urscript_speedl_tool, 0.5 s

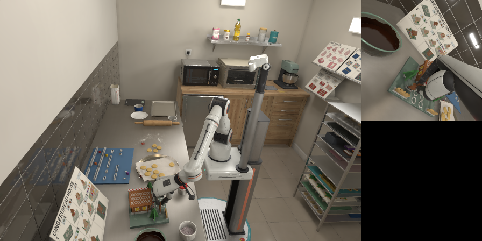R -48 1008 954, -12 96 24, -98 -7 -19, 0, tips 21 54 176, 23 76 178, 9 64 89, -14 61 79, -31 59 72. Base. Camera 1100, 3 46 89, 100 -6 0

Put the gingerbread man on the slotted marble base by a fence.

speedl(in_tool([0.007, 0.000, 0.019, -0.03, 0.01, 0.04]), a=5)
rq_move(255)
set_thumb([0.000, 0.000, 0.000])
set_index([0.000, 0.000, 0.000])
set_middle([0.000, 0.000, 0.000])
set_ring([0.000, 0.000, 0.000])
set_little([0.000, 0.000, 0.000])
set_base([0.000, 0.000, 0.000])
